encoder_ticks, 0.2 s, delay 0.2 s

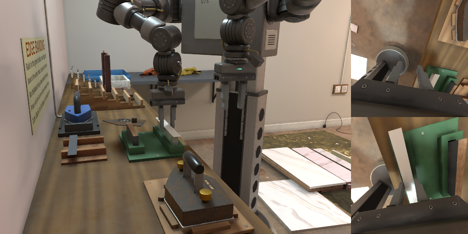R joints 90 0 -116 104 -65 -6 -42, 414 -22 71, 0 0 -100, 81 -58 0, 27. L joints 107 29 -120 132 -64 -2 63, 397 209 171, 0 0 -100, 81 -58 0, 38. Torso joints 767. Camera 1179 590 367, -77 -58 -26, -60 80 1
3068,2044,731,3226,1308,1977,1572,27,3269,2376,682,3547,1320,2021,2760,38,767

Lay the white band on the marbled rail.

3068,2043,731,3226,1308,1977,1572,38,3269,2376,682,3547,1320,2021,2760,38,767
